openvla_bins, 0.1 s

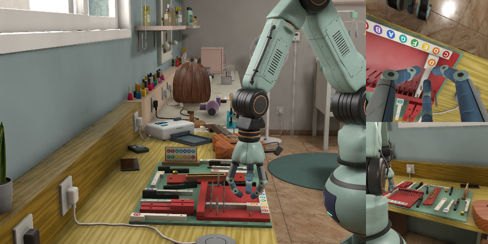R 178 195 1336, -1 98 19, -26 18 -95, 27, tips 0 -23 145, 18 11 145, -18 10 145. Base. Camera 521, -1 -98 -20

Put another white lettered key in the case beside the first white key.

115 124 142 128 145 132 45 128 120 131 137 133 132 118 134 132 128 128 128
